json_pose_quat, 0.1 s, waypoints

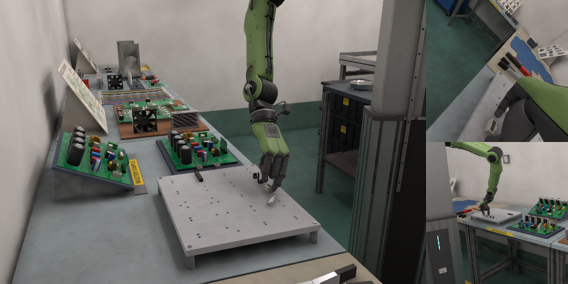R 143 -414 25, 8 -15 -99, 91 41 1, 20, tips 15 23 124, 15 71 125, 6 43 74, -10 40 66. Base. Camera 979 -452 414, -94 -11 -33, -11 99 -2
{"arm": {"position": [0.143, -0.414, 0.025], "rotation": [0.074, 0.543, 0.835, -0.044], "gripper": 0.020, "thumb": [0.015, 0.023, 0.124], "index": [0.015, 0.071, 0.125], "middle": [0.006, 0.043, 0.074], "ring": [-0.010, 0.040, 0.066]}, "base": [0.000, 0.000, 0.000]}

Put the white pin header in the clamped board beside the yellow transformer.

{"arm": {"position": [0.145, -0.413, 0.019], "rotation": [0.079, 0.545, 0.833, -0.050], "middle": [0.006, 0.043, 0.075], "ring": [-0.010, 0.040, 0.065]}}
